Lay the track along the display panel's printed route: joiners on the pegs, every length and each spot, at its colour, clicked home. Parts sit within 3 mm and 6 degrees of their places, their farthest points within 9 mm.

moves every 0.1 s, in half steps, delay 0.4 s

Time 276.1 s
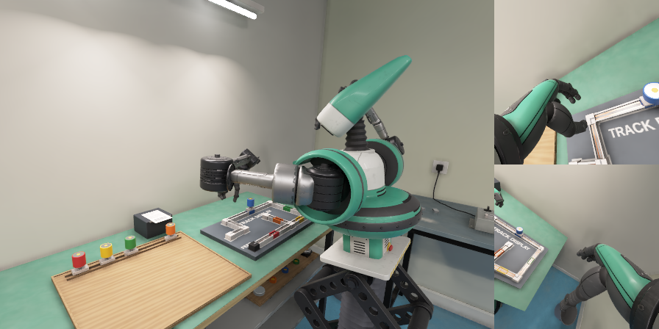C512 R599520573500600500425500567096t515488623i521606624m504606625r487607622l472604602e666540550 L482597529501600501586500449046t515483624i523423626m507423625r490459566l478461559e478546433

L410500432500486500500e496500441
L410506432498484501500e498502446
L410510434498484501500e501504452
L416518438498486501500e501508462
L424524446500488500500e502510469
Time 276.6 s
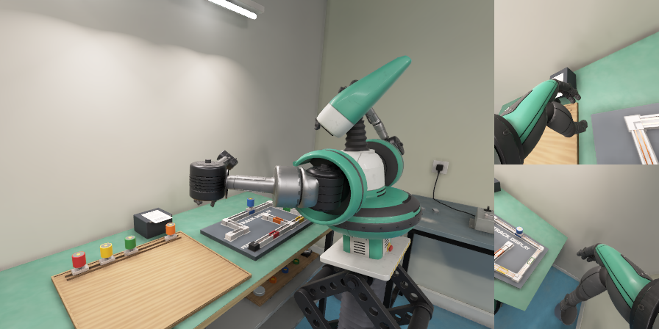C512 R599520573500600500425500567096t515488623i521606624m504606625r487607622l472604602e666540550 L458597512501600502592500461046t515483624i523423626m507423625r490459566l478461559e475546416

L440530456501490502500e502510475
L455528467501492502500
L473522477500494500500
L486514489
L494506496
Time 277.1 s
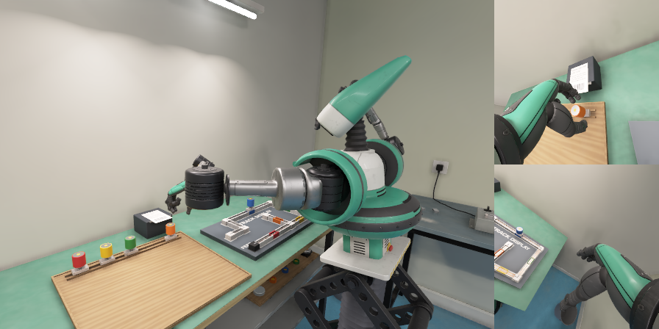C512 R599520573500600500425500567096t515488623i521606624m504606625r487607622l472604602e666540550 L437600496501600501596499473046t515483624i523423626m507423625r490459566l478461559e475548404

hold
hold
hold
L502504499
L502512499501500502500
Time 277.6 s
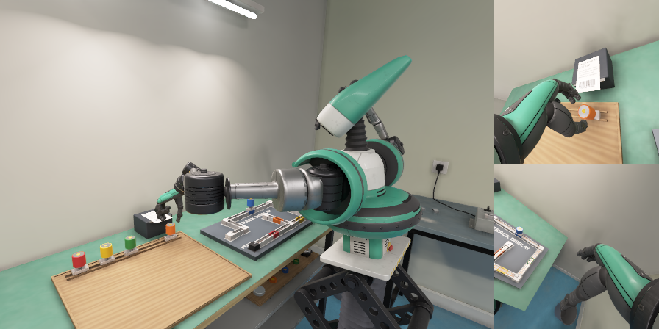C512 R599520573500600500425500567096t515488623i521606624m504606625r487607622l472604602e666540550 L429605491501600501597500477046t515483624i523423626m507423625r490459566l478461559e475549402

L502522499
L500530500
L500536500
L500536500
L502526499
L500516500
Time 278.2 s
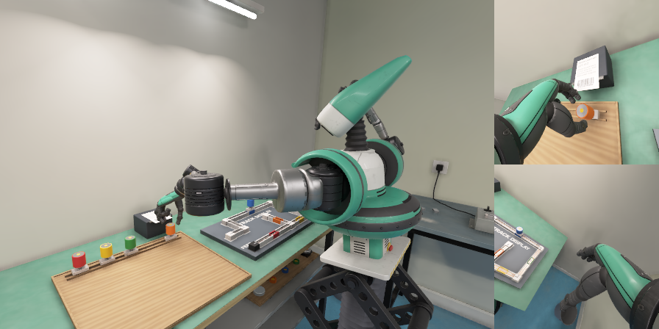C512 R599520573500600500425500567096t515488623i521606624m504606625r487607622l472604602e666540550 L430608491500600501597501477046t515483624i523423626m507423625r490459566l478461559e475550402

L500508500
hold
hold
Lt500497500i500503500m500502500
Lt500492500i500509500m500508500
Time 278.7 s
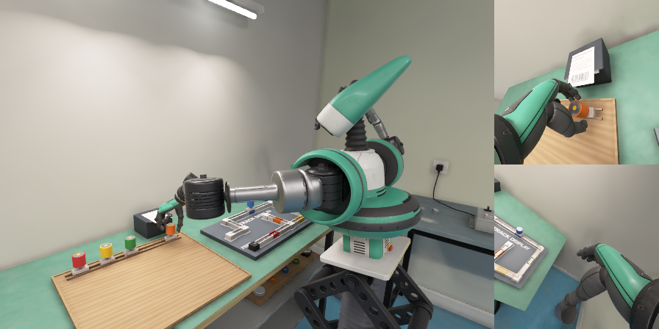C512 R599520573500600500425500567096t515488623i521606624m504606625r487607622l472604602e666540550 L430615491500600501597500477046t515483624i523423626m507423625r490459566l478461559e475553402

Lt500499500i500502500m500502500
Lt501490499i500504499m500504499r500500498l501500499
Lt500499500i500503500m500502500r500501500l501500500
Lt500497500i500505500m500504500
Lt500503500i500499500
Lt500502500m500504500
Lt501490498i500506499m500504499r500499499
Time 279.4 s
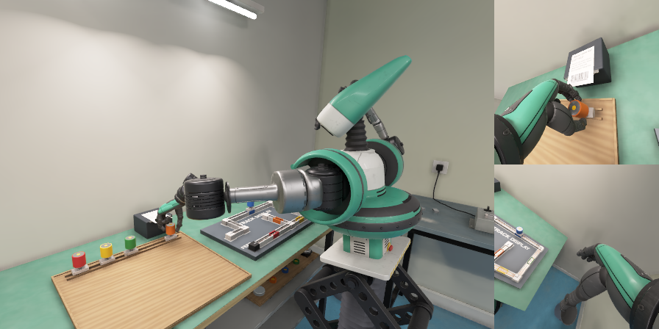C512 R599520573500600500425500567096t515488623i521606624m504606625r487607622l472604602e666540550 L430615491500600501597501477036t515478624i523428625m507427625r490459566l478461559e475553402

Lt502477494i499513497m499509497r500500497l500500498
hold
Lt502479494i498511497m499510496r500500497l501500497
Lt502478494i498512497m500511496r500500497
Lr500500497l501499498
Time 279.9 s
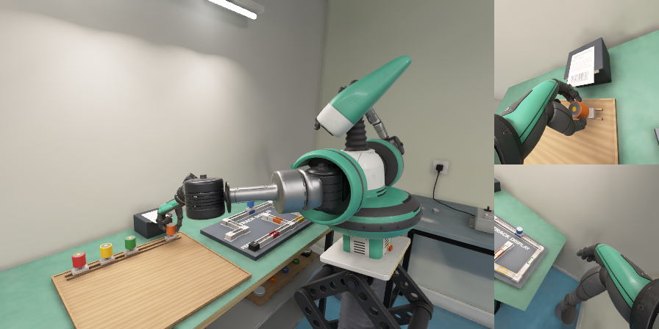C512 R599520573500600500425500567096t515488623i521606624m504606625r487607622l472604602e666540550 L429615491500600501597501477032t515477624i524430625m507432625r490460566l479461559e475553402

Lm500510496r500500497l500500498
Lr500500497l500500498
L499498498t501479494i499511497l500500498
L499494498t501480494m500509497r500499497l500499498
L502484499l500499498
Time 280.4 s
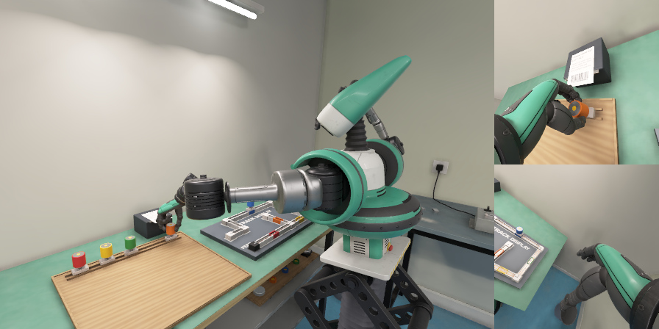C512 R599520573500600500425500567096t515488623i521606624m504606625r487607622l472604602e666540550 L430615491500600501597501477028t515475624i523432625m506432625r490460561l479460555e475553402

L503474501
L511466504498504501500r500499499l500499499
L524460509497508503500t502479494i498512497m500510496l500499499
L542458517497516503500t502476492i498513496m500511495r500499499e499480498
L557464521497522503500t503473491i498514496m500513495r499499499
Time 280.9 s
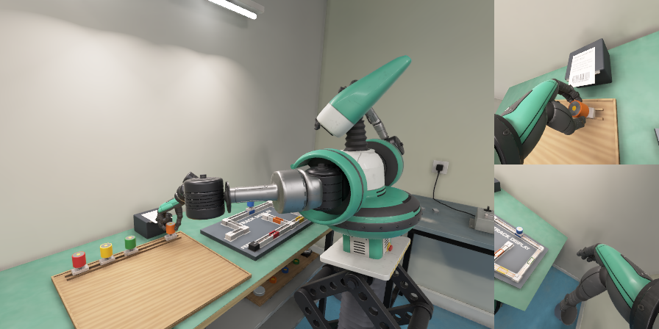C512 R599520573500600500425500567096t515488623i521606624m504606625r487607622l472604602e666540550 L430614491500600501597501477028t515475624i524432625m506432625r490459557l479460552e475553402

L575474526495528504500r499498499
L590486531494534507500
L598492534494538507500
L600496535496540506500e499494507
L601498537496540506500t503475492m499511496e498494516
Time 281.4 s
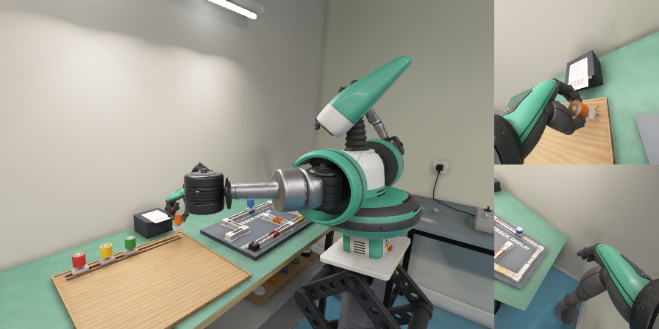C512 R599520573500600500425500567096t515488623i521606624m504606625r487607622l472604602e666540550 L439605495497600499594503465027t515474624i524433625m507432624r490458556l478458551e475549401

L601500537497540508500e497496519
L602500534497540508500t502477492i498513496e498500525
L602500534499538507500e497500529
L602498534500538509500e499500533
L602500534500540509500e500500539
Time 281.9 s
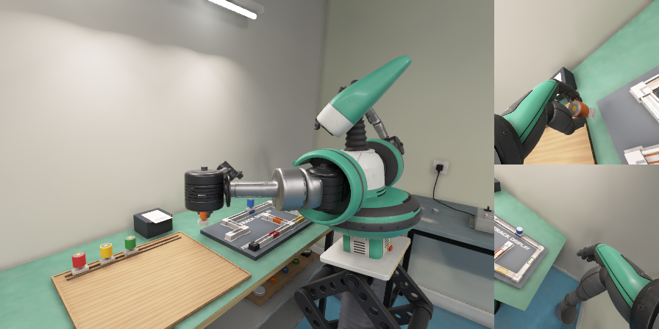C512 R599520573500600500425500567096t515488623i521606624m504606625r487607622l472604602e666540550 L463603503489599498577507436027t515474624i524433625m506432624r490457556l478458551e475548403

L602498534500540509500t503476492e501500543
L602502534501540506500e503504547
L600498535501538508500e504500550
L601500532501540508500e506500554
L601498532503540507500e509500555
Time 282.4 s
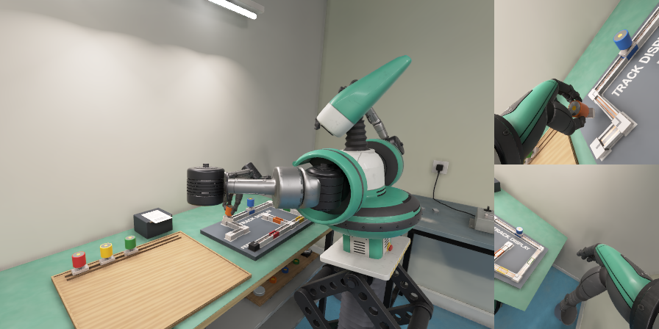C512 R599520573500600500425500567096t515488623i521606624m504606625r487607622l472604602e666540550 L489603512481598501550511414027t515474624i524433625m506432624r490457556l478458551e474548411

L601500532503540507500e511502556
L601498532505538507500e515502559
L600500531505538507500e517500558
L593500529505536507500
L582498528504534505500
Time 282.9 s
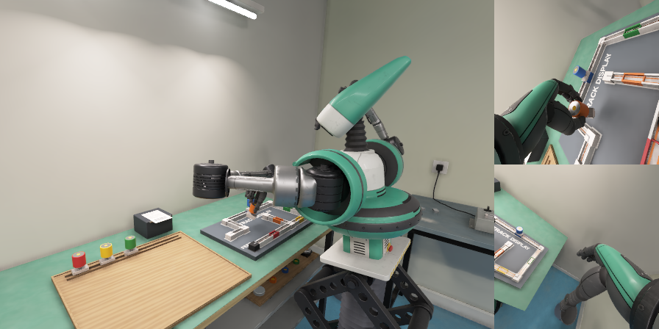C512 R599521573500600500425500567096t515488623i521606624m504606625r487607622l472604602e666540551 L515603521476596510517515403027t515474624i524432625m506432624r490457556l478458551e476548424

L568502521503528503500
L550506515503520503500
L533510510503512501500
L518510505503506501500
L507508501
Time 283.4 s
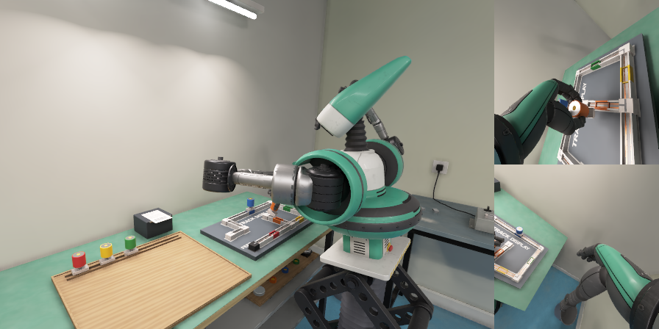C512 R599520573500600500425500567096t515488623i521606624m504606625r487607622l472604602e666540550 L538603529475594522485518403027t515474624i524432625m506432624r490457556l478458551e480549439

hold
L499502498
hold
hold
hold
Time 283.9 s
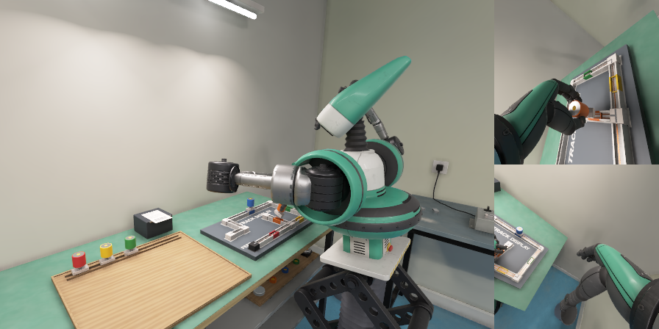C512 R599520573500600500425500567096t515488623i521606624m504606625r487607622l472604602e666540550 L544605531475594525477520405027t515474624i524432625m506432624r490457556l478458551e483551444

L497506499499498498500
L497512499499496498500
L497516499
L501514497
L503508497497500499500e501498502
L507502495496500495500e501494502
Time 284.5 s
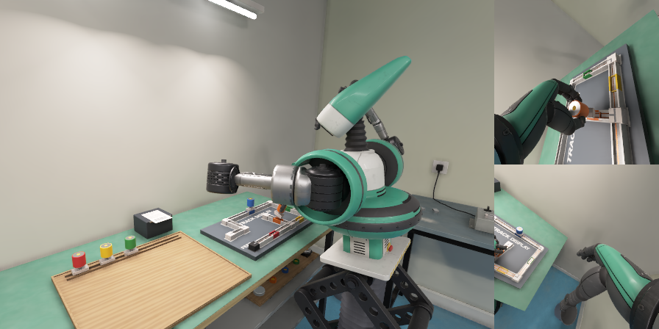C512 R599520573500600500425500567096t515488623i521606624m504606625r487607622l472604602e666540550 L544607530476594525478520404027t515474624i524432625m506432624r490457556l478458551e482551444

L503500497495500493500e499492498
L502500499492500491500
L496502502492500491500t502475492i498514495
L496504502494500492500
hold
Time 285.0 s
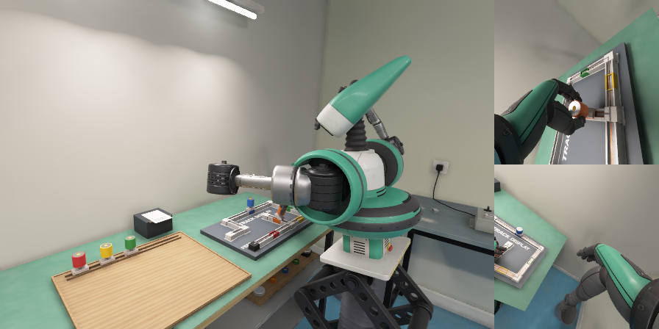C512 R599520573500600500425500567096t515488623i521606624m504606625r487607622l472604602e666540550 L545609530478595523479518404027t515474624i524432625m506432624r490457556l478458551e483553444

L501502497497500499500t503473491i498515496m500512496
hold
Lt503472491
Li498516495
Lt503474491i498515495
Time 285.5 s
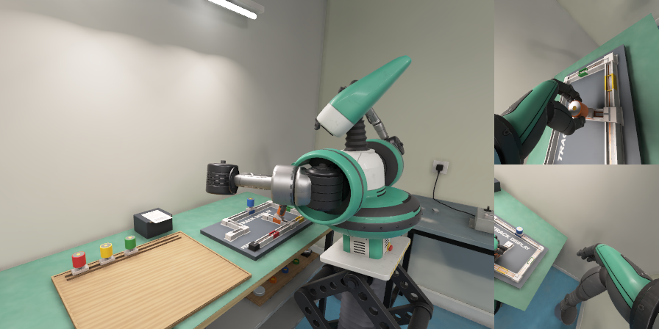C512 R599520573500600500425500567096t515488623i521606624m504606625r487607622l472604602e666540550 L544609530483597519480515403027t514474624i524433625m506432624r490457556l478458551e482552443

L500500500t503475492m500511497
Lt501487497i499508498m500506498
Lt500499500i500500501m500501500
Lt500501500i500499500m500499500
Lt500501500i500498500m500498500
Lt500501500i500498500m500498500
Lt500502500i500497500m500498500
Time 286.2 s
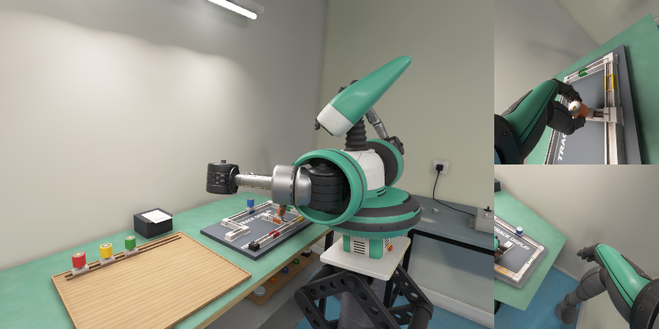C512 R599520573500600500425500567096t515488623i521606624m504606625r487607622l472604602e666540550 L544609530483597518480515403028t514475624i524432625m506432624r490457556l478458551e482552443

Lt500503500m500497500
L500498500m500498500
Lt501502500i500499500m500499500r500501502l500501501
Lr500502506l501502505
L500496500r500501504l500501504
L501494497500502500500r501503504l500501503
L505486496497512503500m500500501r500502504l501502503
L507478495494524507500l501501503
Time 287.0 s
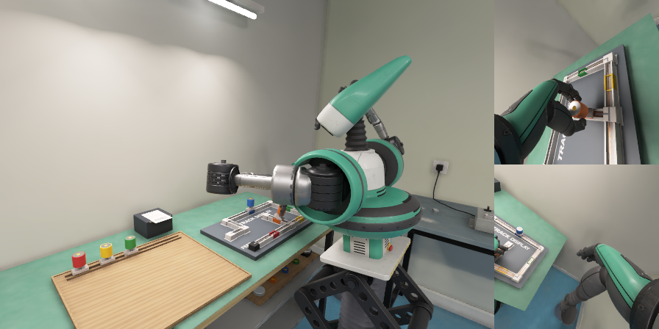C512 R599520573500600500425500567096t515488623i521606624m504606625r487607622l472604602e666540550 L544609530483597518480514403038t514480624i524427625m506427625r490458557l478459552e482552443

L508470494491534508500i500499500r500500502
L508470494489538509500r500499502l500500502
L506474493490542511500
L502480488490546513500l500500501
L492488482495542513500e494466481
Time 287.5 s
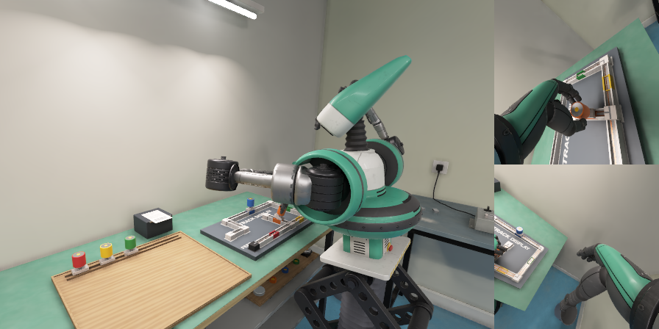C512 R599520573500600500425500567096t515488623i521606624m504606625r487607622l472604602e666540550 L545606529482597517469511406038t515480624i524427625m506427626r490461564l479461558e482549443

L483496475504530514500e489478470
L480504474508516509500
L485508480507508506500
L492508491503504503500
L496506500
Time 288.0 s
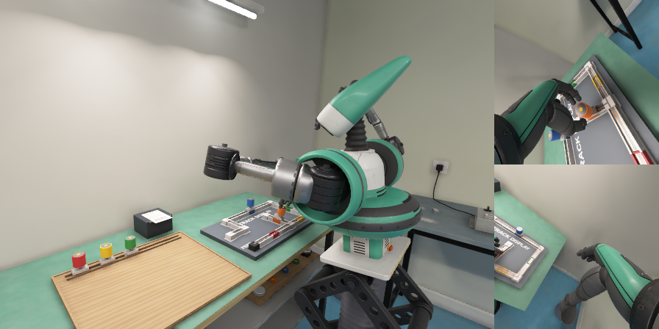C512 R599521573500600500425500567096t515488623i521606624m504606625r487607622l472604602e666540550 L545601526477596518437500422038t515480624i524426625m506427626r490460566l478461559e482539441

L496504506496500495500
L491506510488498488500
L482504514482498479500
L477504518478500475500
L475504522475500474500m501499500
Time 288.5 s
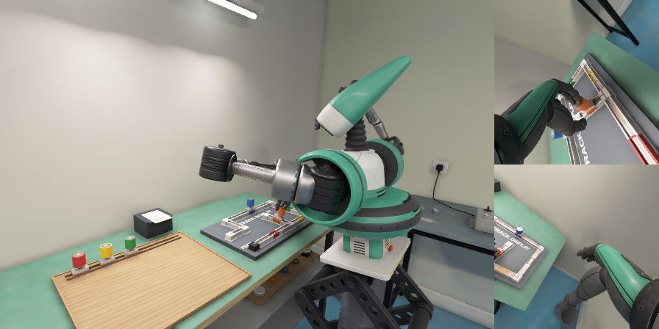C512 R599520573500600500425500567096t515488623i521606624m504606625r487607622l472604602e666540550 L542603523475594524433501426038t515480624i524426625m506427626r490460566l478461559e479539435

L476506521476500475500
L482510514480500480500
L488518507488500488500i499500500
L494522502e502510506
L497528499e502504506
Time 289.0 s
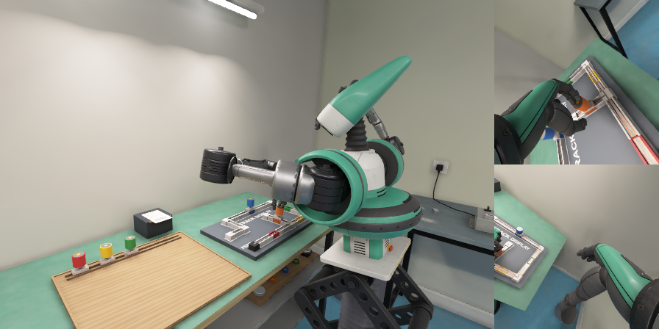C512 R599520572500600500425500567096t515488623i521606624m504606625r487607622l472604602e666540550 L538603527493599508433501426038t515480624i524427625m506427625r490460566l478461559e479541436

L498530501i499498501
L498530501m500498501
L498530501m500497502
Li500495502m500496502
Li500494502m500494502
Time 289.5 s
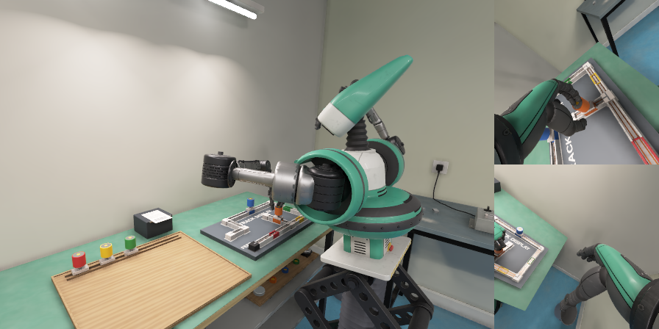C512 R599520572499600500425500567096t515488623i521606624m504606625r487607622l472604602e667540550 L537604529502600503433504426036t515480624i524429624m506428624r490460566l478461559e480544438

Li500493502
Li500492503m500493503
L496526500i500491503m500492503
L494514496i500491503
L493500494i500491502m500493502
L494496496
L497492499i500496500
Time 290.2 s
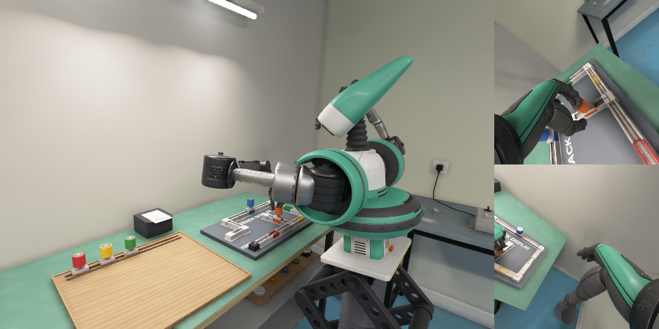C512 R599520572500600500425500567096t515488623i521606624m504606625r487607622l472604602e666540550 L538604529503600503433504426036t515480624i523430625m506429625r490460566l478461559e480545438

L497482499498498501500i500503499m500499500
L496474495t500503500i500503498m500500499
L484472489500494500500t500505500i500500498m500499498
L471476482500488500500i500498499m500499499
L451484473500482500500e486484452
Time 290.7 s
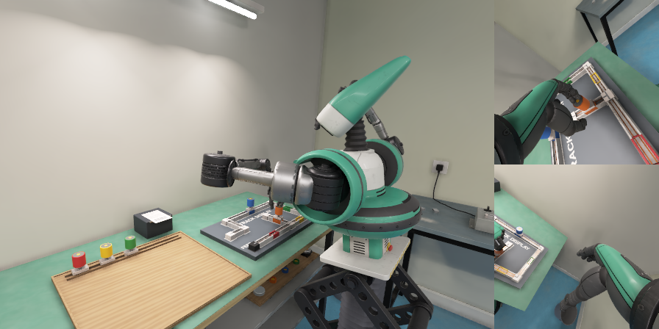C512 R599520573500600500425500567096t515488623i521606624m504606625r487607622l472604602e666540550 L536602528501600501433501426044t515480624i523420627m506421627r490460566l478461559e480544437

L436492462500478500500e485486439
L421496454500472500500e484492424
L411498445498468501500m500501500e487492410
L405500443498464501500
L403500442498464501500
